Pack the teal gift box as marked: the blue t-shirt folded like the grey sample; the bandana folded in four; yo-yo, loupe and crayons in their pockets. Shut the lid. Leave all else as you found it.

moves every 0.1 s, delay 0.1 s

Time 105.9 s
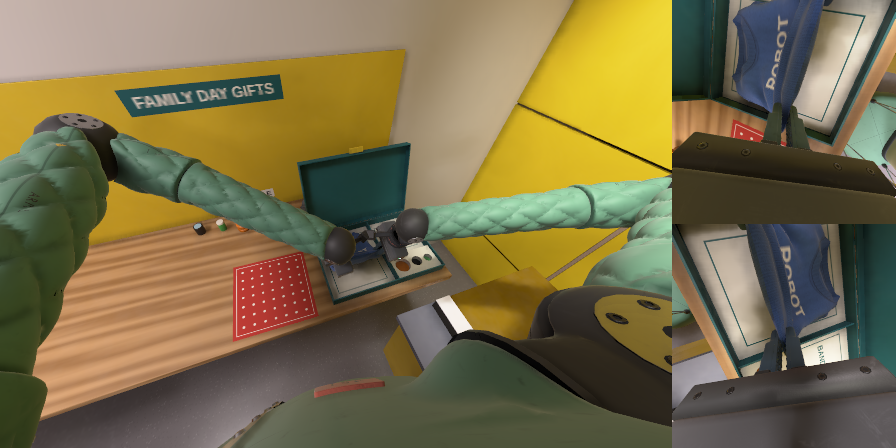C548 R529661357473592527473466590007e662572323 L499660347505593537532534412008e383554337 E482548

hold
R500500498501500500500 L500500497501500500500
R500503496502500501500 L500502495502500500500
R501506493502500501500 L501506493503500501500
R502508491503501501500 L502508491504500501500
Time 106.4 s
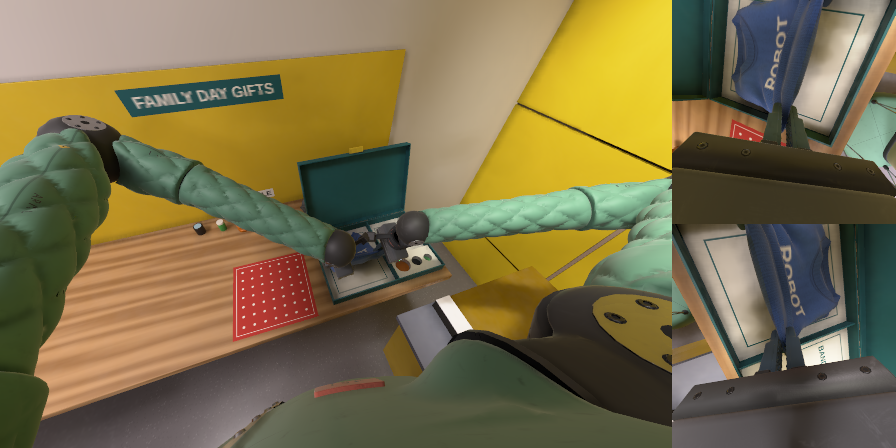C548 R530662356472592528474464590007e663573323 L499662346505592539532535412008e384555338 E482548

R502510490503501501500 L502510490504499501500
R502511489503500501500 L502511489503499501500
R502511490504500501500 L502511490503499501500
R502510491504500501500 L502510491503500501500
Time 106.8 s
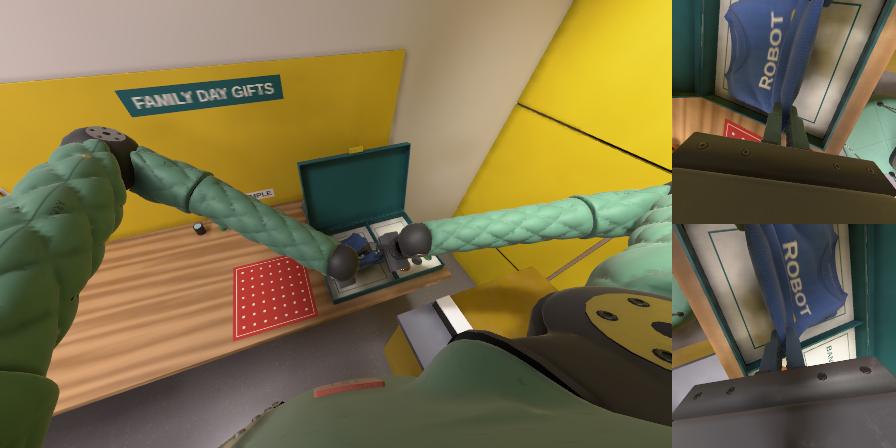C548 R531667352471590532475460588007e664575321 L500667342504590543532540414008e387560339 E482548

R502510492503500501500 L501510492504500501500
R502511492503500501500 L501511492504500501500e511510503
R502512492504500501500 L501512492503499501500
R502511493504501501500 L502511493503499501500
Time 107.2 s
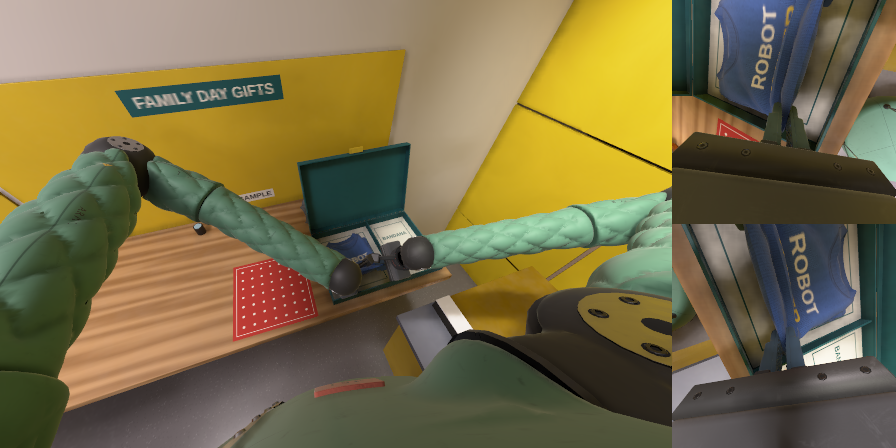C548 R532672349470588537476456586007e664577319 L501672339503588548532544416008e391566340 E482548

R501511493503501501500 L502511493503500501500
R501509494503500501500 L501510493504500501500
R501507495503500500500 L500507495503499501500
R500504496502500500500 L500504496502499501500
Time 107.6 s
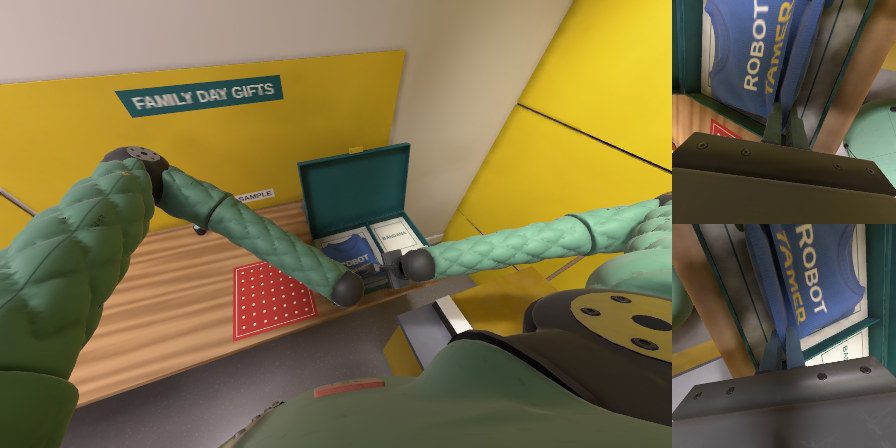C548 R532677347469586541477452584007e664580318 L502677337501586551532548418008e395571341 E482548

hold
L499500498
R500499499501500500500
hold
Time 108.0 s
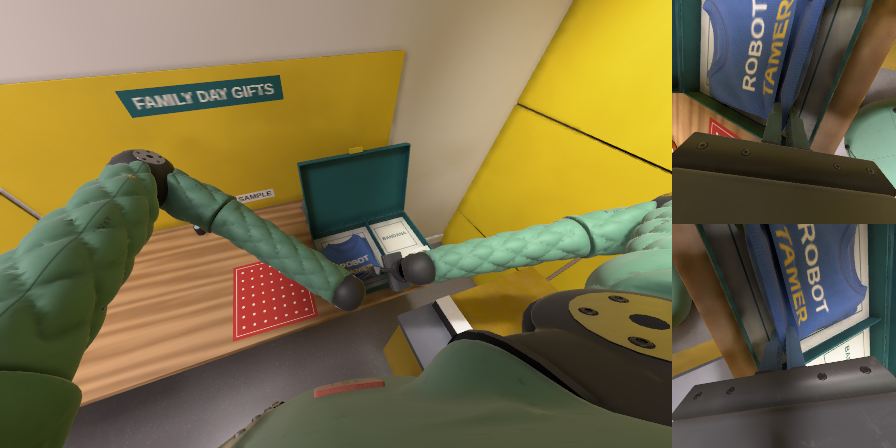C548 R532678347469585542477451584007e664581318 L502678337500585552532550419008e396572341 E482548

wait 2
R500498499500500500505 L499499499500500500510
hold
R499498499500500500510 L499498499501500500509
R499498499
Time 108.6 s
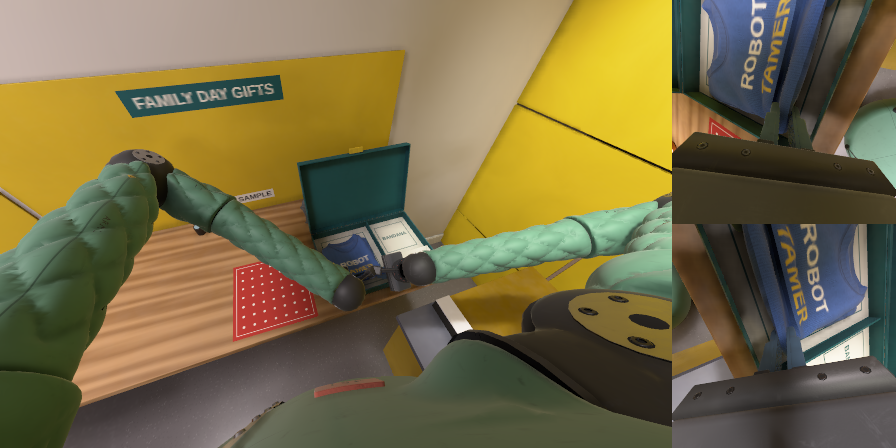C548 R532678347468585542477450584013e664580318 L502678337500585552531549419018e396572341 E482548

R499497499500500500509 L500497499500500500508
R499497499
L499497499
R499498499 L499498499
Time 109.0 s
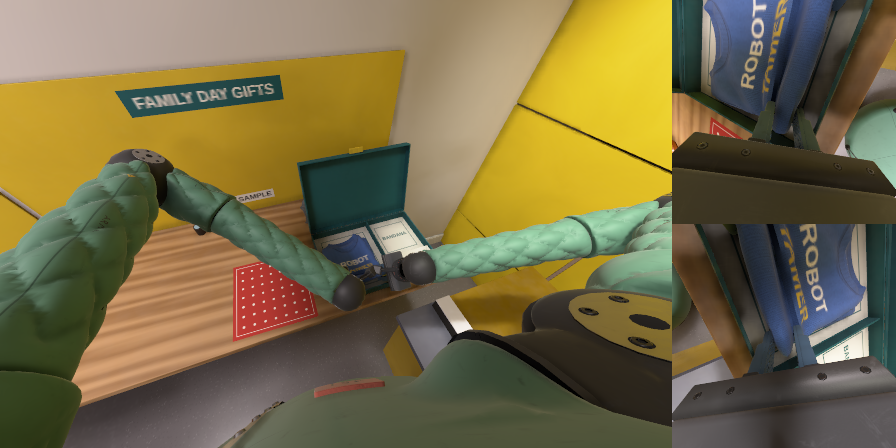C548 R532677347468585542477450584026e664580318 L502677337500585552531550419026e396572341 E482548

hold
hold
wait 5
R500498498496500498503 L500498499496500498504
R500498498492499497506 L500498498491501497507e490492498
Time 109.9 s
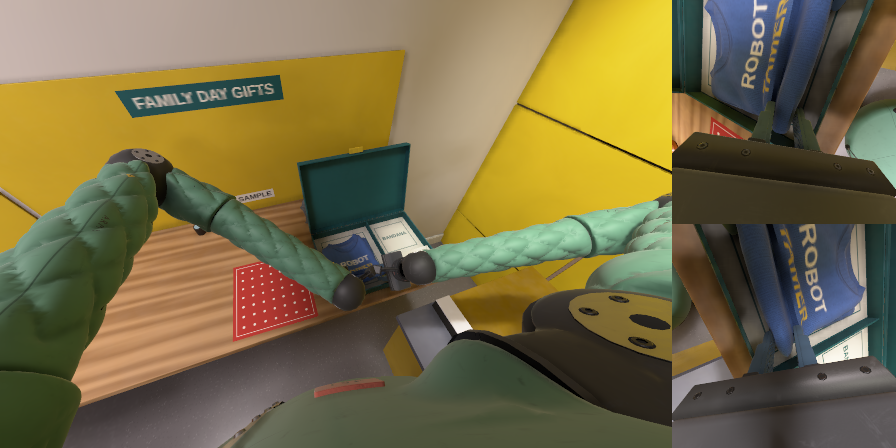C548 R532677347468585542477450584026e664580318 L502677337500585552531550419026e396572341 E482548

R499498498488499496500 L499497498488501496500
R500497498486499495504 L500497497486502496503
R500496497485499494500 L500497497485502495500
R500496497485499495500e492494514 L500496497485501495503
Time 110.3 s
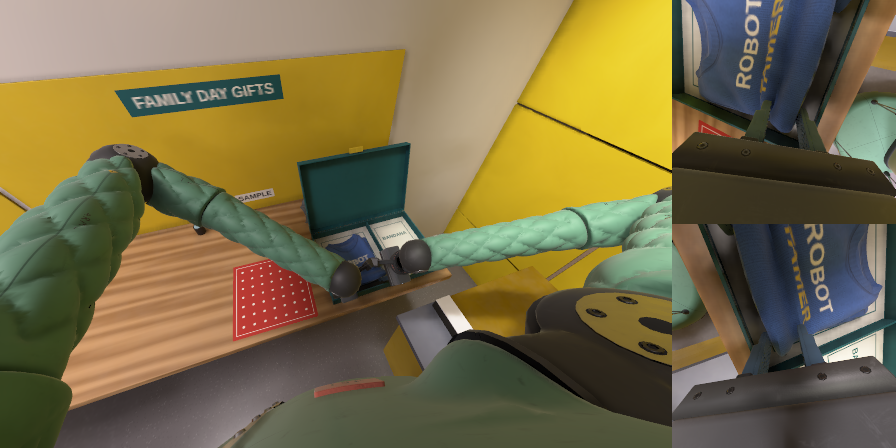C548 R532677346473592527474466590036e663578321 L502676336505592538532534412036e390569339 E482548

R500496497486498495500 L500496497486501495500
R500496497486498495505 L500496497486501495500
R500496497485499495500 L500496497485502495500
R500495497485499495500 L500496498485502495505e490496496
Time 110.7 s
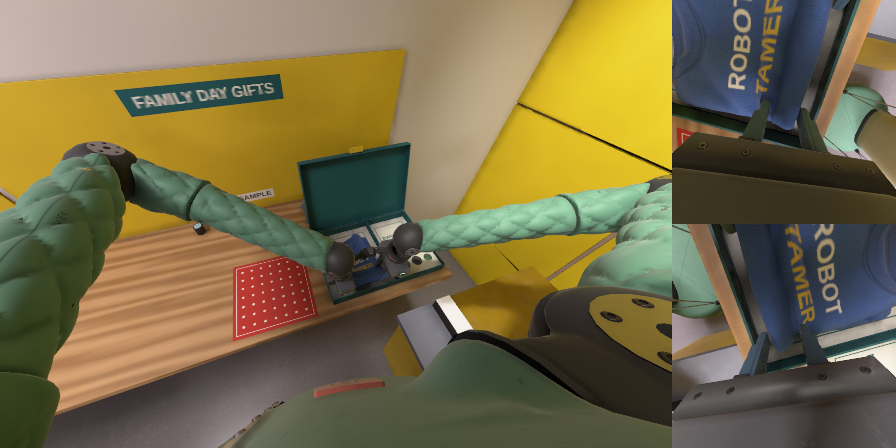C548 R533675346480598506470488595041e660576326 L503675335513598517532512406039e383566337 E482548

R500495497486498495500 L500495498486501495500e491499496
R500496497486498495505 L500495497486501495500e492502496
R500496497488499496500 L500496496488501495500
R499496497490499496500 L501497497490501496500
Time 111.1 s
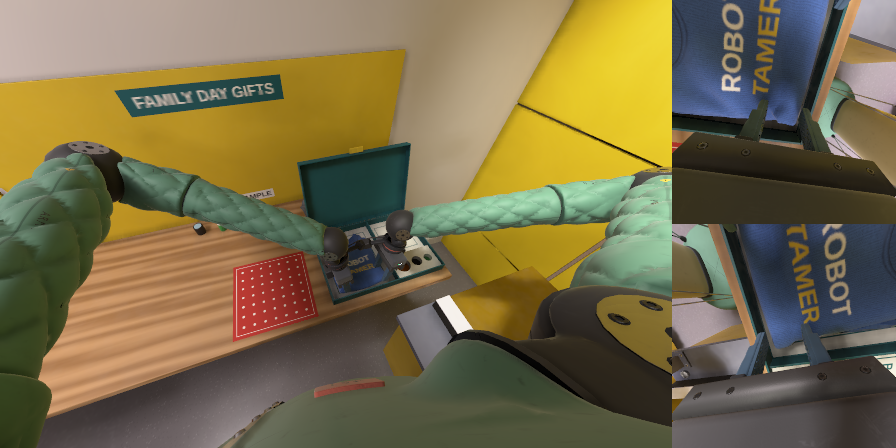C548 R533674345487598485468510594046e656576331 L503674335520598496530490405044e379565335 E482548

R500497495493500497500 L501497495493501498500
R501498494 L501497494497500499503
R503498492499500500500 L502498492499500499500
R503498490 L502498490
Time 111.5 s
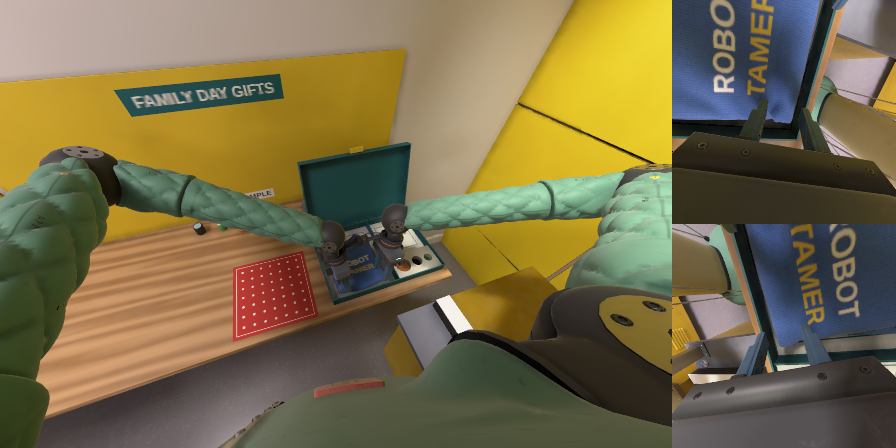C548 R534673343490596474468522592046e655577333 L503673333523596485529479407044e377567333 E482548

R502498490499500499500 L502498490499500500500
R502498490 L502498490
R502498490 L502499490499500500500
R503498491499500500500 L502498491
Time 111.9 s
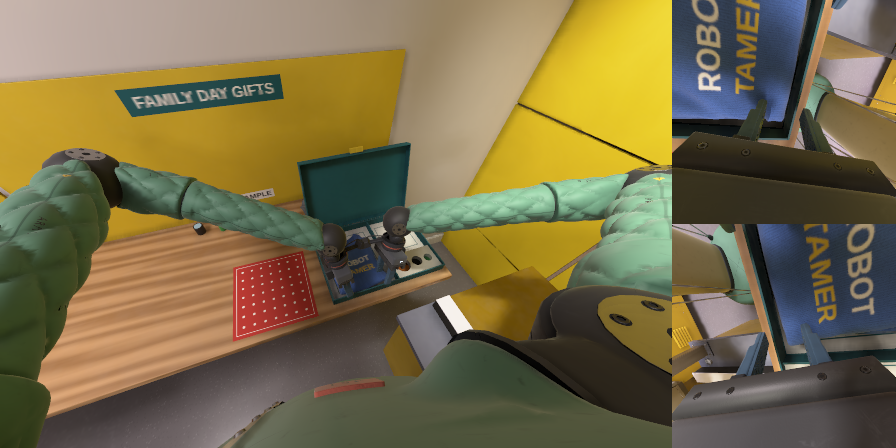C548 R535673340491596473468523592046e655576332 L504673330524596484529477407047e377568334 E482548

R502498493 L502498493
L501499495
R499499497 L500499497
R499499498 L500499498499500499500
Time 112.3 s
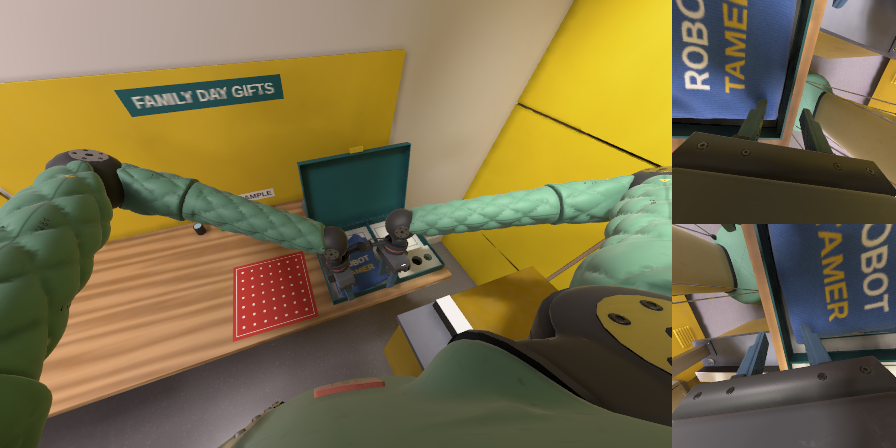C548 R536673337491596472468524592046e657576330 L505673327524596483529477407047e377569334 E482548

hold
L499499499500500500500
hold
hold
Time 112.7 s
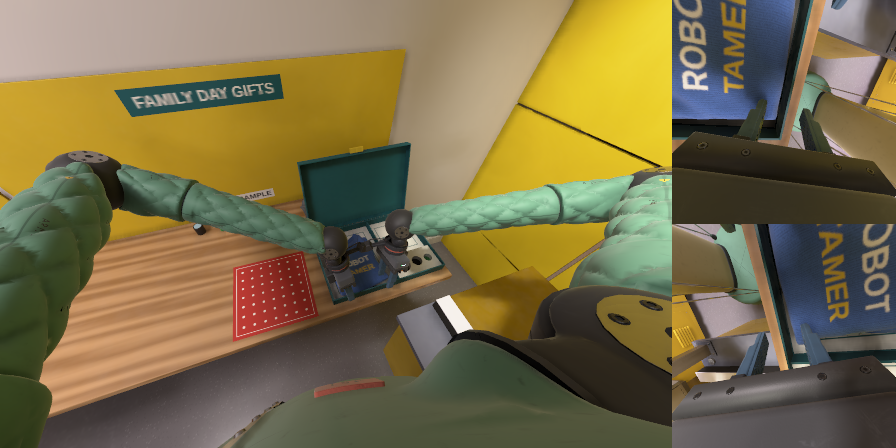C548 R536673337491596472468524592046e657576330 L505673327524595482529476407047e377569334 E482548

R499493499 L499494498501500501500
R498487500502500499497 L497488499501500501497e502489502
R497482500503499499500 L495481500502500502500
R495479500503499499500 L493478499502500502500
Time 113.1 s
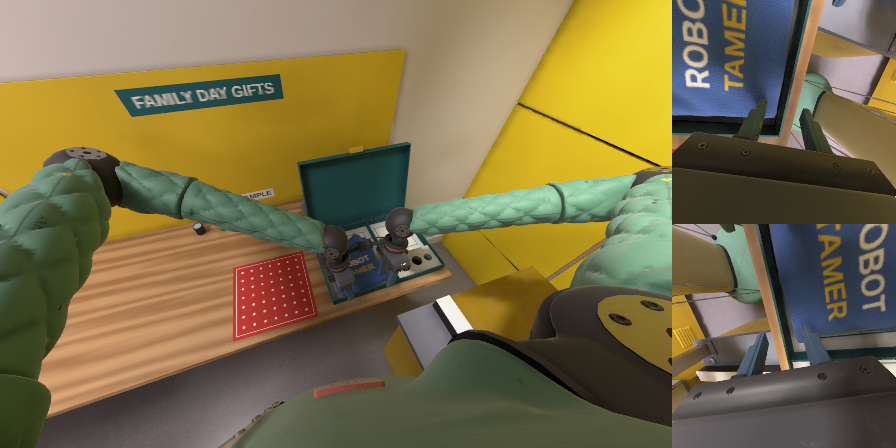C548 R535670337491596473468523592045e657576330 L505671327523596483529477407047e377566334 E482548

R494479500503500499500 L492479499502500502500
R492484501503500499500 L490484500502500503500
R488490502503500499500e490498513 L485490500502500503500
R482495501503501499500 L479495500502500503500
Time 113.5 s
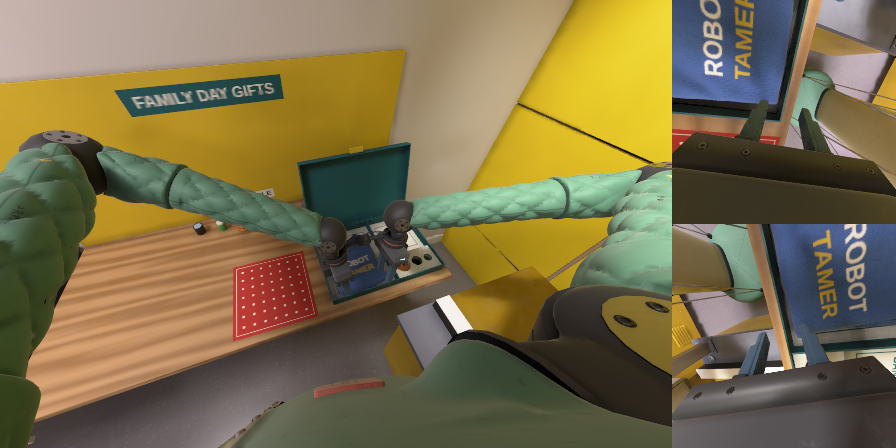C548 R533663338493597477468519593043e656574332 L502663327520597486530481406044e376559334 E482548

R474497501504501498500 L468497500502501503500
R466497501504500498497 L460497499502501503497e474489485
R458497501504500499500 L451497498503500504500e469486481
R455497501504500499500 L447498498503500504500e464485477
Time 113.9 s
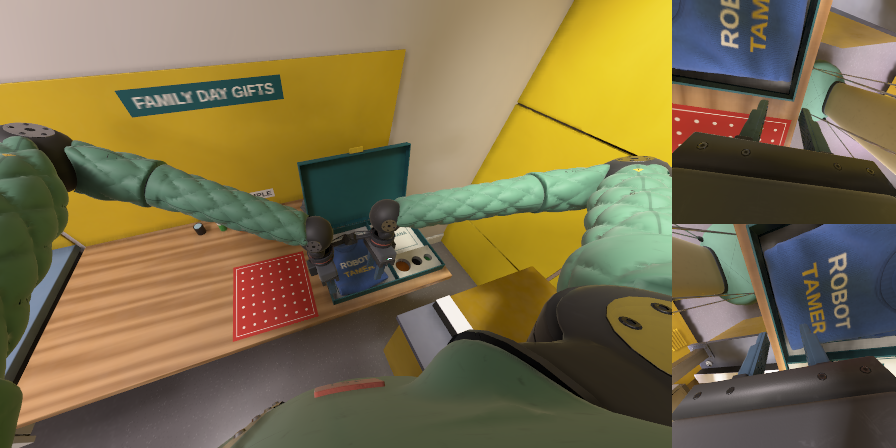C548 R523662339495598482469515594043e647577341 L489662328515598489530485406044e366554329 E482548

R454498501504500499500 L444499498502501504500e461487473
R452498501504500499500 L442498497502501504500e459487469
R453498501504501499500 L443498497502500504495e462488468
R456498501504501499500 L445498497502500503497e465487467
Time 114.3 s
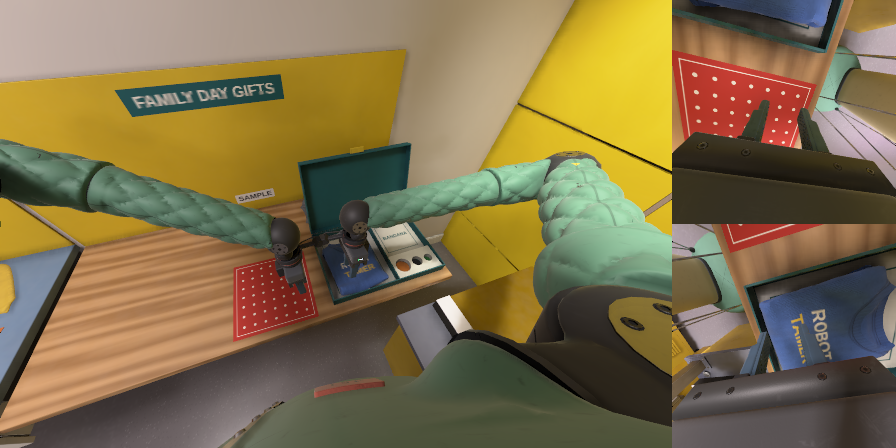C548 R504661340496599488469510595040e629583356 L466661327510599493530490405041e350548317 E482548

R462498501504500499497 L451499498502500503500e470488470
R467499500504500499500 L457499497502501503500e473496471
R473502500503501499500 L462502497502501503500e470512468
R477506500502501499500 L464506498502500503500e471518468
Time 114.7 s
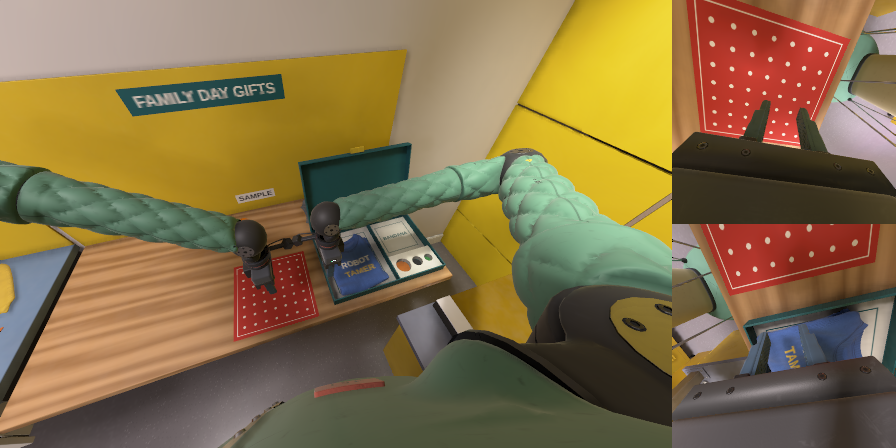C548 R488661341498600493470506595037e611587367 L446661327506600496529494405038e337543303 E482548

R479511500502500499500 L465512498
R479516500502500500500 L465516498501500502500e477518471
R480519499502500500500 L466519497501501502500e478527470
R482520500502501500500 L469521497501501502500
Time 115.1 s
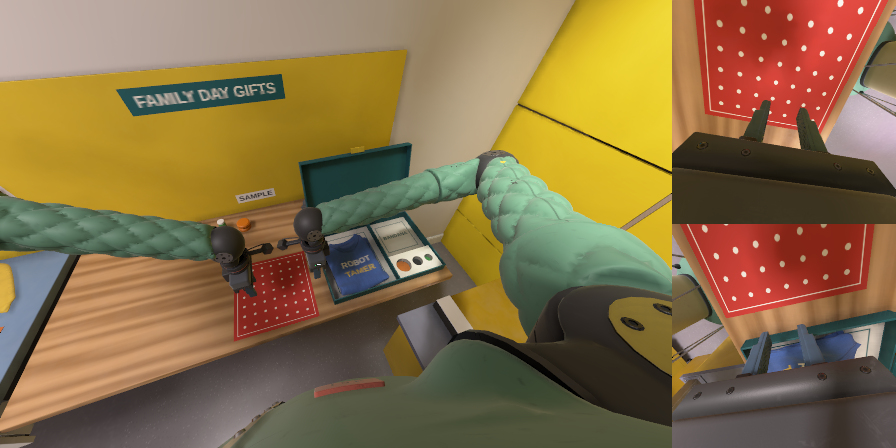C548 R478666342499600496471504596037e600591370 L430666327503600498529497404038e325550289 E482548

R485520499502501500500 L473521497
R488517500502500500500 L479517499502500502500e491517484
R493513500502500500500 L485513498e492519485
R496508499 L491508498e495517489
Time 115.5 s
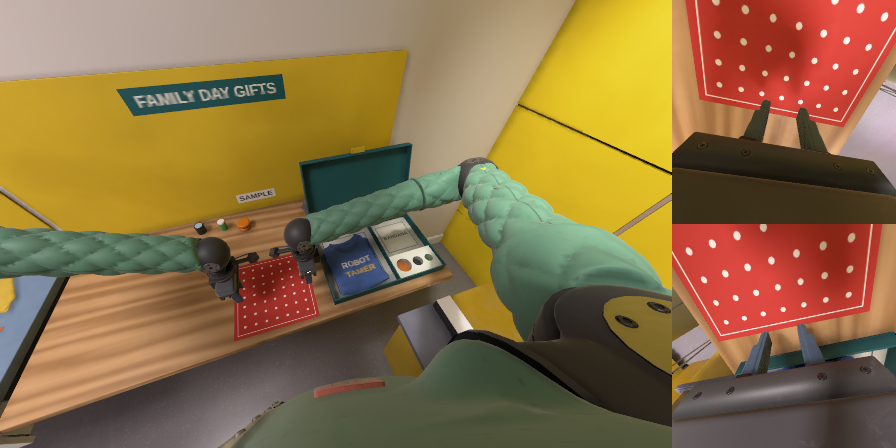C548 R471675342500600499472501596037e592597372 L419675326501600499529499404038e319558279 E482548

R499503499501500500500 L496503499e498510495
R500500500
hold
hold
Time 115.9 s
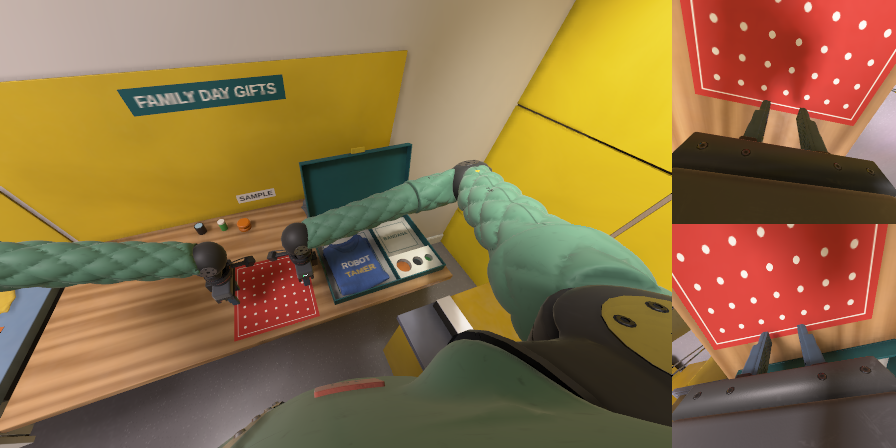C548 R470677342500600500472500596037e590598372 L416678326501600500529500404038e317562275 E482548

hold
hold
L502498500
R502499500 L503499500
L503499500
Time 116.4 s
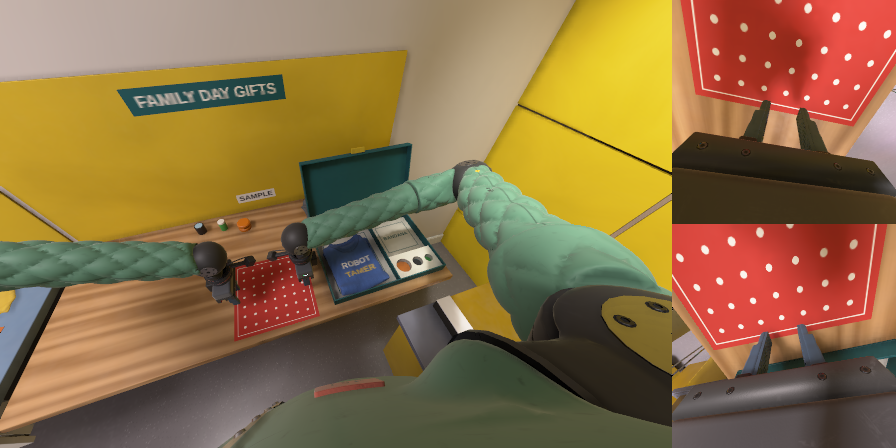C548 R470677342500600500472500596037e590598372 L416677326501600500529500404038e317562275 E482548

hold
hold
hold
R501501499 L501500499
R501503499 L500503499
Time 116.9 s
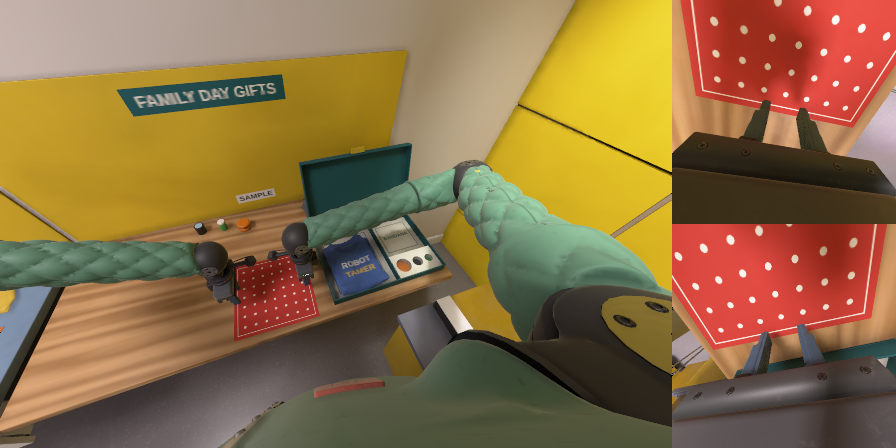C548 R470678342500600500472500596037e590598372 L416678326501600500529500404038e318562276 E482548

R501506499 L500506499
R501508499 L500508499
R501510499 L501509499
R501509499 L501509499
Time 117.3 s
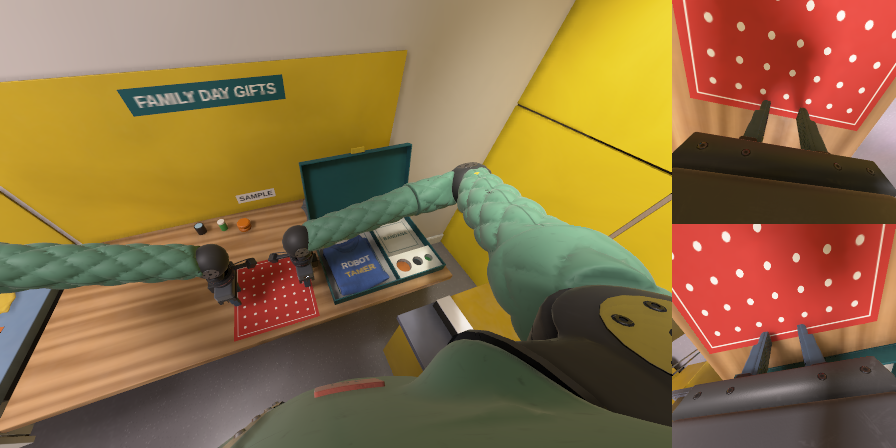C548 R470681342500600500472500596037e590600371 L416681326501600500529500404038e318564276 E482548

R501507499 L500507499
R501505499 L500505499
hold
R501502499500500500497 L501502499500500501497
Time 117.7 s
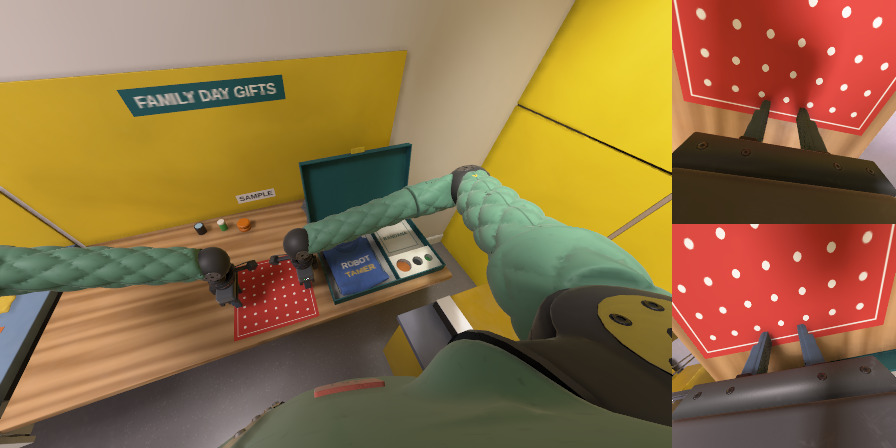C548 R470683342500600500472500596037e589602371 L416683326501600500529500404038e318566277 E482548

hold
L500502499500500500500
L500502499
hold
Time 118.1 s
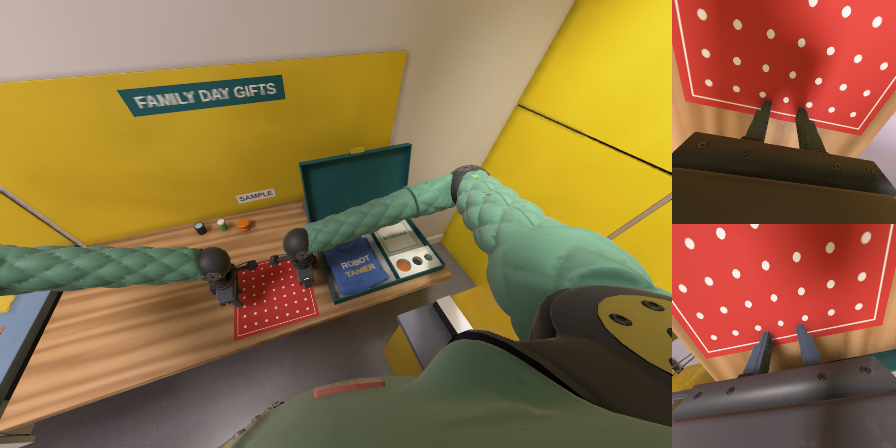C548 R470683342500600500471500596035e589602371 L416683326500600500528500404035e318566277 E482548

hold
R501502499500500500492 L500502499500500500492
hold
hold
hold
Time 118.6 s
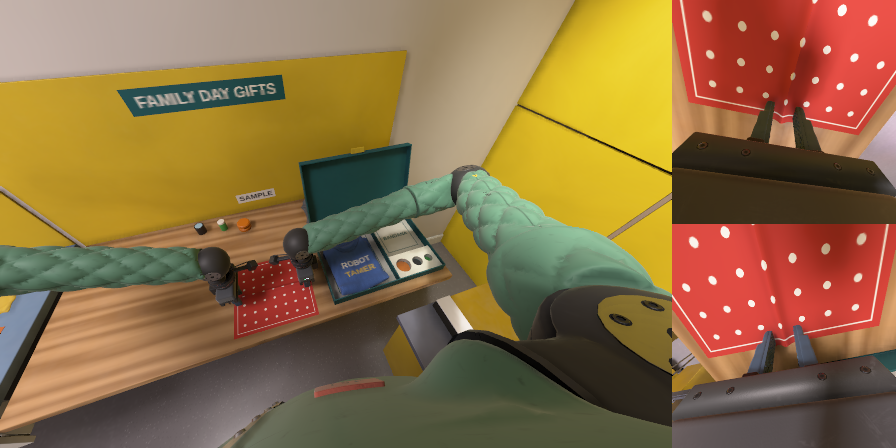C548 R470683342500600500471500596027e589602371 L416683326501600500528500404027e318566277 E482548

R501502499500500500490 L500502499500500500490
hold
hold
hold
R501502499500500500492 L501502499500500501491
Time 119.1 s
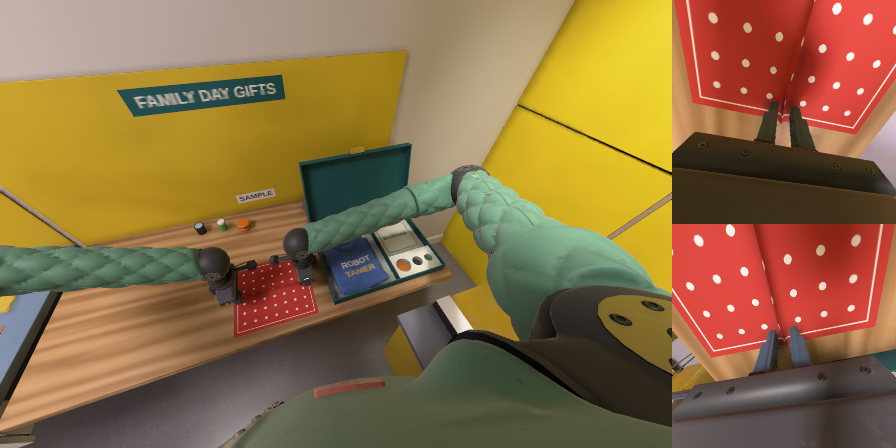C548 R470683342500600500471500596017e589602371 L416683326501600500528500404018e318566277 E482548

hold
hold
hold
R501502499500500500495 L500502499500500500495
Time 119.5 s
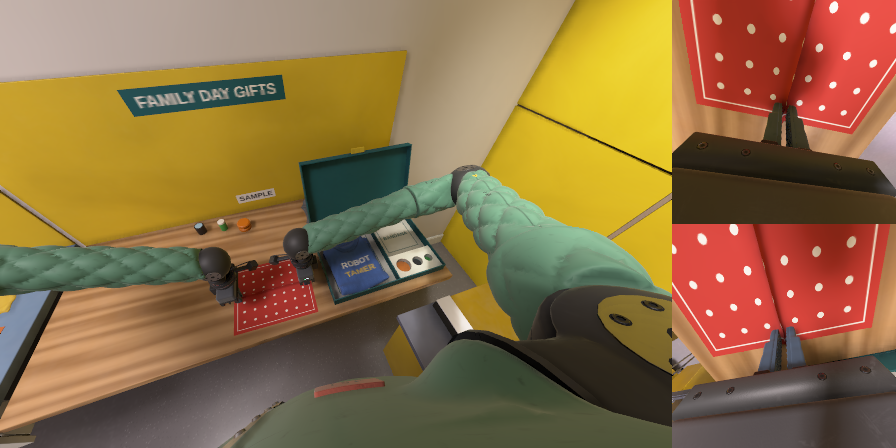C548 R470683342500600500471500596009e589602371 L416683326500600500528500404008e318566277 E482548

hold
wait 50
R501499500 L500500499
R501496500 L500496499
R501490500 L500490499
